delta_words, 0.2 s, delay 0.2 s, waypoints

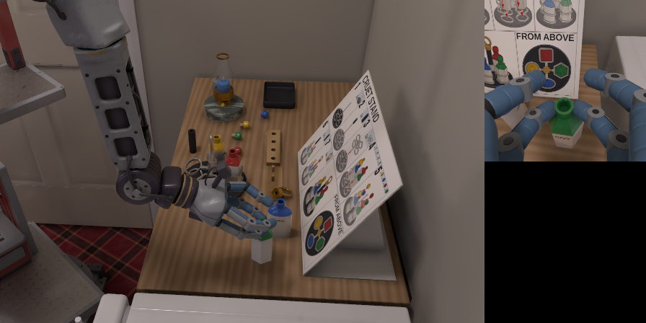R 43 676 670, 89 45 4, 4 0 -100, 36, tips 18 -26 146, 18 26 147, -18 13 149, -18 -17 150. Base. Camera 827, 0 62 78, 100 0 0

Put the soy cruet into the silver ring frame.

R left 77 up 34 away 136 ccw 15 close 1t500500500i500501500m500485494r500516495 B499499500
